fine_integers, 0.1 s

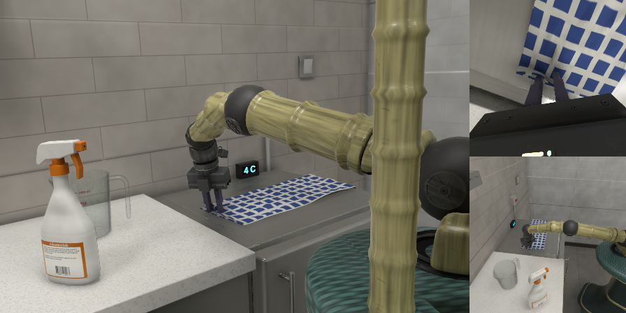R 697 284 16, 18 -13 -98, -44 -90 4, 22. Camera -432 353 401, 97 -11 -21, -13 -99 -5
69729,28434,1558,29650,-6737,3164,2161

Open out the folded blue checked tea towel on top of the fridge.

68338,32251,1028,29774,-6753,2572,2174
